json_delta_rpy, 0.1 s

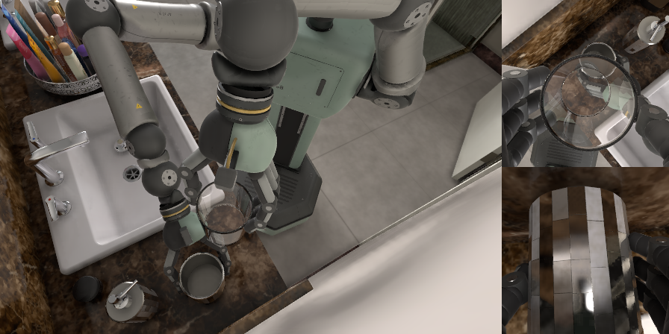R 672 -37 68, 52 61 -60, -76 65 0, 81, tips 0 -54 145, 23 43 147, 0 45 147, -23 45 147. L 603 -8 362, 41 6 -91, 14 -99 0, 72, tips 0 48 145, 23 -38 146, 0 -41 147, -23 -35 147. Camera 736 51 744, -46 -12 -88, -37 93 7

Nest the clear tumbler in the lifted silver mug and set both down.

{"right": {"position": {"x": -7.3, "y": 0.9, "z": 9.3}, "rotation": {"roll": 0.0, "pitch": 0.1, "yaw": -0.3}, "grip": 0.53}, "left": {"grip": 0.46}}
